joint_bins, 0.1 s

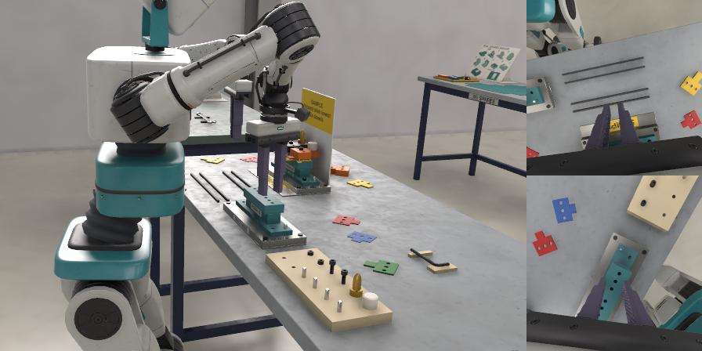R joints 123 11 -114 112 -64 64 148, 342 -9 109, 0 1 -100, -86 -51 -1, 35. L joints 111 91 -93 129 -79 104 -130, 301 380 152, 0 0 -100, -17 98 0, 17. Torso joints 366. Base. Camera 88 -1388 546, 16 95 -28, 99 -15 5

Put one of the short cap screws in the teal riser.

125 139 130 132 123 133 91 52 128 127 128 128 128 128 129 33 128 128 128 128
